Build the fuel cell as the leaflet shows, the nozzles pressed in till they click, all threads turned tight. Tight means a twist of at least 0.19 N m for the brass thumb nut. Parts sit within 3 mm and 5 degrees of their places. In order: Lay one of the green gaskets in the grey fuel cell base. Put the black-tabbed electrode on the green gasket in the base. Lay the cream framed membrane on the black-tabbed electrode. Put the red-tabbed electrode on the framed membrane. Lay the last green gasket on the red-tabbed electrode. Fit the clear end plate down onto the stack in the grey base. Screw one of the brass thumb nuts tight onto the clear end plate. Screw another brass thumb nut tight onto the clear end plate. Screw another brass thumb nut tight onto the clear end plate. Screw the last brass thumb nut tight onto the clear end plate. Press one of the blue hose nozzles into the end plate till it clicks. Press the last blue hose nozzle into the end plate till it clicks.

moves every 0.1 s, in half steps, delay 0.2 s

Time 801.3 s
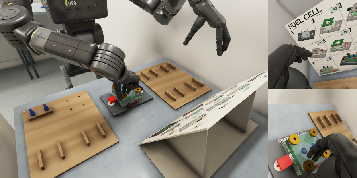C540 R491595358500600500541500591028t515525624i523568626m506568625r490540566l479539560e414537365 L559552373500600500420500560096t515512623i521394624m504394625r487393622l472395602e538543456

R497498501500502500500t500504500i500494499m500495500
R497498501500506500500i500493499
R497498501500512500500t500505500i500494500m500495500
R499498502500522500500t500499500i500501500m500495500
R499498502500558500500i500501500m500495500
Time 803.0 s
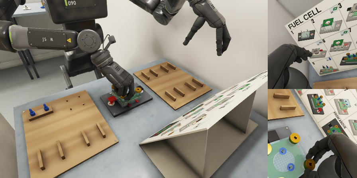C540 R490595358500600500588500453017t514531624i524562626m506562625r491540559l479540554e390538358 L558552373500600500420500560096t515512623i521394624m504394625r487393622l472395602e538543456

R499498502499622502500r499501499l500501498e595528535
R499496502499624502500
R499498502499624502500
R499498502501622503500m500493497r500502499e608502554
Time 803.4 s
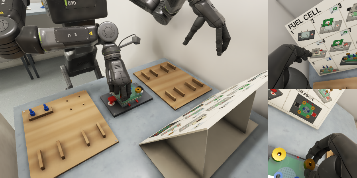C540 R490595358501600501527501404017t514530624i524562626m506562625r490541557l479541552e403545363 L558552373500600500420500560096t515512623i521394624m504394625r487393622l472395602e538543456

R498498503501622503500e606468547
R498498503501602503500e586454536
R498496503499558502500
hold
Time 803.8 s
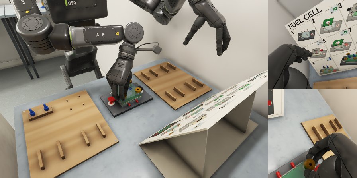C540 R490595358501600500442501419017t514530624i524562626m506562625r490543556l478541551e426543374 L559552373500600500420500560096t515512623i521394624m504394625r487393622l472395602e538543456

hold
hold
R499498502500492500500t503511497i499492497m500495498e499490494
R499496502500476500500t501504499i499497499m500498499e488486485
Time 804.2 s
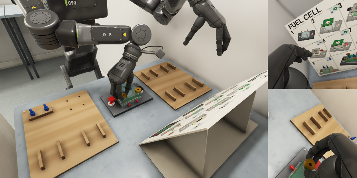C540 R490595358500600500435500424017t514530624i524562626m506562625r490543556l478541551e428542375 L558552373500600500420500560096t515512623i521394624m504394625r487393622l472395602e538543456

R499496502500438500500t500499500i500501500m500501500
R500496500500404500500m500501500
R498496499500384500500t499498500i500501500m500501500e414474442
R497496501500378500500t499497500i500502500m500502500
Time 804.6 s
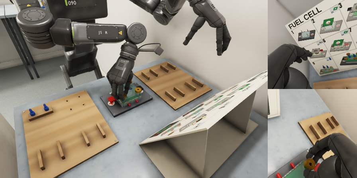C540 R490595358500600500458500409020t515529624i524564626m505564625r490543556l478541551e425540372 L559552373500600500420500560096t515512623i521394624m504394625r487393622l472395602e538543456

R496498502501380498500t500496500i500503500m500503500e404470452
R497498501501380498500t500497500i500503500
R497498501499380497500t500499500e408470469
R497498501499382497500i500502500r500499502l500499502
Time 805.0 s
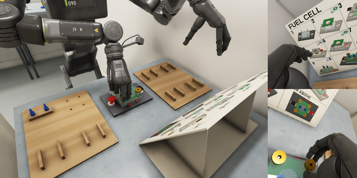C540 R491595358500600500539500408026t514526624i524567626m505567626r490543556l478541551e407535361 L558552373500600500420500560096t515512623i521394624m504394625r487393622l472395602e538543456

R497498501501396498500r500498506l500498505
R497498498501414498500m501501500r500499504
R499496497501424498500t501501500i500499500r500497504
R499496497500430500500r500498504l501500502
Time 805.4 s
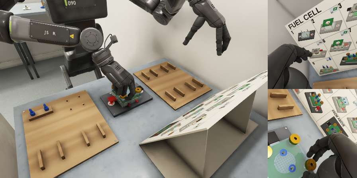C540 R490595358499600500592501461028t514525624i524569626m505567626r490541560l478540554e392529356 L558551373500600500420500560096t515512623i521394624m504394625r487393622l472395602e538543456

R499496497498432499500
R500498500498432499500l500500502
R499498502498428499500r500501502l500500502e518540510
R499496502501420498500e535568519
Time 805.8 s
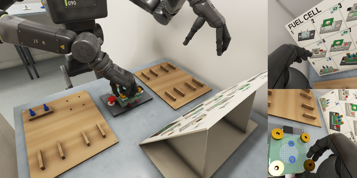C540 R490595358499600500599501515027t515526624i524568626m506568626r490539564l479539557e392528356 L558552373500600500420500560096t515512623i521394624m504394625r487393622l472395602e538543456

R499498502501410498500l500500502e553572529
R498500503500400500500e585552535
R498500503498390499500
R499498504500410500500
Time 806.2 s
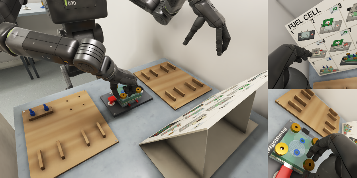C540 R490595357500600500580500561027t515526624i524568626m506568626r490540566l478539559e397537359 L558552373500600500420500560096t515512623i521394624m504394625r487393622l472395602e538543456

R499496504500452500500l501500500
hold
hold
hold
